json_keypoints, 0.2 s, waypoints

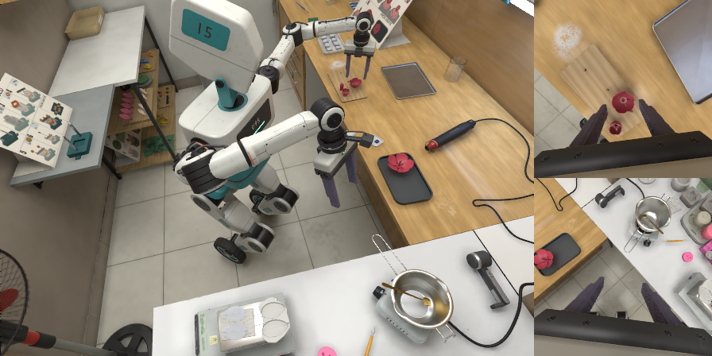R 515 -116 279, 26 -4 -96, -14 -99 0, 86. L 275 669 76, 0 0 -100, 98 17 0, 73. Base. Camera 639 -584 990, -39 46 -80, 85 51 -12
{"right": {"points": [483.3, -112.1, 394.5, 522.2, -63.7, 278.9, 507.7, -169.0, 278.8]}, "left": {"points": [274.7, 668.7, 196.4, 320.4, 677.2, 76.5, 229.1, 661.2, 76.4]}, "base": [0.0, 0.0, 0.000]}

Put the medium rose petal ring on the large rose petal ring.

{"right": {"points": [483.3, -112.0, 394.6, 522.2, -63.7, 278.9, 507.7, -168.9, 278.9]}, "left": {"points": [275.4, 670.3, 186.5, 321.5, 675.4, 66.5, 229.3, 665.0, 66.6]}, "base": [0.1, -0.1, 0.000]}
